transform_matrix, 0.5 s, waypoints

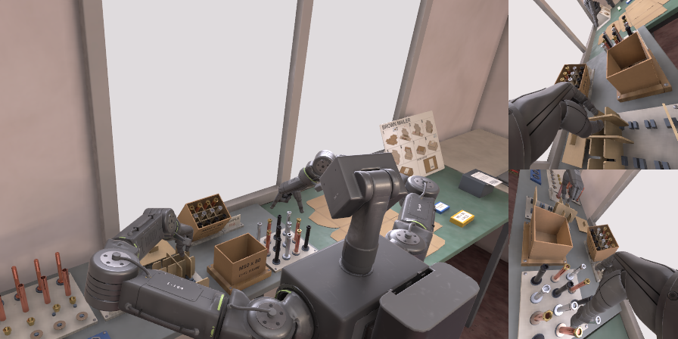R 526 -259 171, 0 0 -100, 71 70 0, 60, tips 13 -11 103, 13 88 104, 5 37 62, -9 34 56, -18 33 50. L 561 100 122, 4 -6 -100, -49 87 -7, 4, tips 12 -27 104, 13 -52 105, 6 -37 62, -8 -34 55, -18 -33 50. Base. Camera -349 621 952, 68 -57 -46, -61 -79 8
right matrix: -0.705 0.709 0.005 0.526 0.709 0.705 0.002 -0.259 -0.002 0.005 -1.000 0.171; gripper: 0.060; thumb: 0.013 -0.011 0.103; index: 0.013 0.088 0.104; middle: 0.005 0.037 0.062; ring: -0.009 0.034 0.056; little: -0.018 0.033 0.050
left matrix: -0.869 -0.493 0.043 0.561 -0.495 0.867 -0.062 0.100 -0.006 -0.075 -0.997 0.122; gripper: 0.004; thumb: 0.012 -0.027 0.104; index: 0.013 -0.052 0.105; middle: 0.006 -0.037 0.062; ring: -0.008 -0.034 0.055; little: -0.018 -0.033 0.050
base: 0.000 0.000 0.000

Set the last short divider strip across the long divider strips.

right matrix: -0.705 0.709 0.005 0.526 0.709 0.705 0.002 -0.260 -0.002 0.005 -1.000 0.171; thumb: 0.013 -0.010 0.103; index: 0.013 0.089 0.104; middle: 0.005 0.036 0.063; little: -0.018 0.033 0.051
left matrix: -0.412 -0.908 0.072 0.521 -0.911 0.411 -0.030 0.110 -0.003 -0.078 -0.997 0.124; little: -0.018 -0.033 0.049
